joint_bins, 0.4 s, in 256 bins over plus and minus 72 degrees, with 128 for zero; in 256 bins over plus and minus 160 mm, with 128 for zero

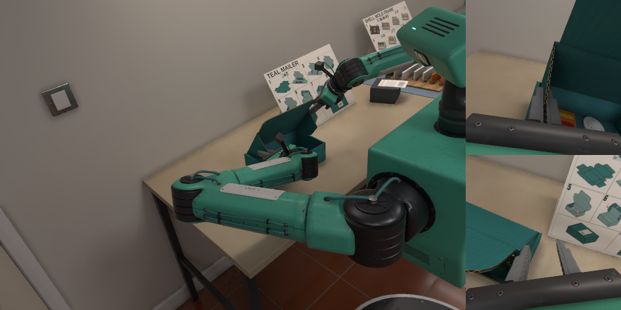R joints 109 55 -100 126 60 -68 50, 600 -207 970, 70 11 -70, 38 -89 24, 42. L joints 88 27 -107 123 0 -93 107, 612 49 900, 98 -4 -19, -3 -100 5, 2. Torso joints 491. Base. Camera -179 680 1543, 71 -46 -53, -62 -77 -17

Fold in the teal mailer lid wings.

135 134 130 119 153 125 98 106 128 129 127 129 127 129 128 0 128 128 128 128
